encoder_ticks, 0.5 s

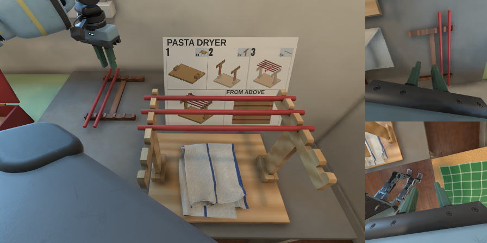R joints 132 76 -80 115 -67 102 14, 402 -353 282, -1 21 -98, 51 -84 -18, 40. L joints 122 71 -87 84 91 -98 24, 503 516 190, -1 0 -100, -18 98 0, 26. Torso joints 393. Base. Head 31 50. Camera 185 40 511, 55 33 -77, 52 -86 0
3547,2911,1142,3360,1289,3207,2209,40,3440,2858,1064,3009,3083,929,2318,26,393,0,0,2048,2401,2618

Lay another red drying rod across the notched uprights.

3545,2912,1140,3361,1288,3205,2208,40,3400,2854,1049,2838,3060,986,2378,26,394,0,0,2048,2401,2618
